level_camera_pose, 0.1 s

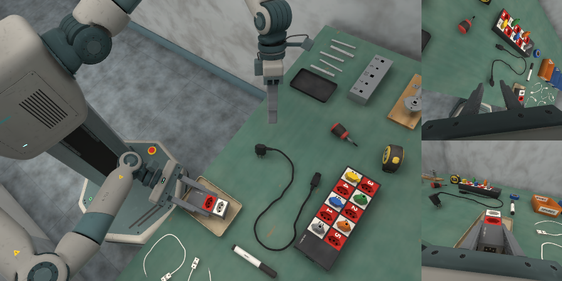R -141 870 233, 84 39 -37, -40 0 -92, 50. L 59 741 449, -3 88 -47, -5 -47 -88, 48. Camera 893, -14 88 45, 99 15 0
R465718308584539463460500408050 L515685362497588453495453412048

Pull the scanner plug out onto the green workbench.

R465718308584539462459500409066 L515685362498588453495453412048
